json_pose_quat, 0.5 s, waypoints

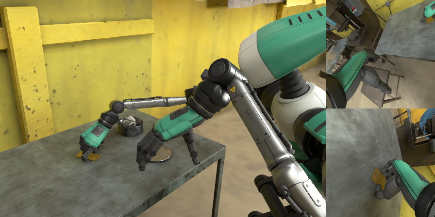R 802 -232 599, 39 -17 -90, 39 92 0, 24, tips 16 19 107, 16 73 108, 6 43 65, -10 41 57, -22 41 52. L 522 180 847, 0 0 -100, -100 0 0, 96, tips 15 12 123, 21 -106 124, 4 -106 125, -13 -107 122, -28 -104 102. Camera 563 713 1185, -4 -93 -37, -100 3 2
{"right": {"position": [0.802, -0.232, 0.599], "rotation": [0.215, 0.195, 0.956, -0.043], "gripper": 0.024, "thumb": [0.016, 0.019, 0.107], "index": [0.016, 0.073, 0.108], "middle": [0.006, 0.043, 0.065], "ring": [-0.010, 0.041, 0.057], "little": [-0.022, 0.041, 0.052]}, "left": {"position": [0.522, 0.180, 0.847], "rotation": [0.000, -0.708, 0.706, 0.001], "gripper": 0.096, "thumb": [0.015, 0.012, 0.123], "index": [0.021, -0.106, 0.124], "middle": [0.004, -0.106, 0.125], "ring": [-0.013, -0.107, 0.122], "little": [-0.028, -0.104, 0.102]}}

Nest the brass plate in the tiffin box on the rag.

{"right": {"position": [0.801, -0.234, 0.649], "rotation": [0.213, 0.197, 0.956, -0.044], "gripper": 0.010, "thumb": [0.017, 0.038, 0.100], "index": [0.019, 0.056, 0.101], "middle": [0.006, 0.044, 0.063], "ring": [-0.010, 0.042, 0.056], "little": [-0.022, 0.041, 0.051]}, "left": {"position": [0.523, 0.180, 0.847], "rotation": [0.000, -0.708, 0.707, 0.001]}}
